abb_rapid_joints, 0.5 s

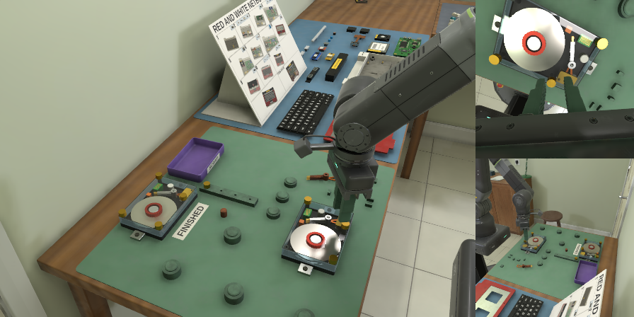R joints -6 25 115 0 40 155, 395 -30 69, 0 0 -100, 50 -86 0, 25. Torso joints 409. Base. Camera 320 574 616, 35 -73 -59, -91 -42 -2
MoveAbsJ [-5.9,24.6,114.9,0.3,40.3,155.4], vmax, fine, tool0;
g_MoveTo 25.4;
Set_torso [408.7];
Set_base [0.0,0.0,0.0];

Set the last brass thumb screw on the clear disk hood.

MoveAbsJ [-3.9,33.1,97.4,0.1,49.4,103.1], vmax, fine, tool0;
Set_base [-0.2,0.1,0.0];
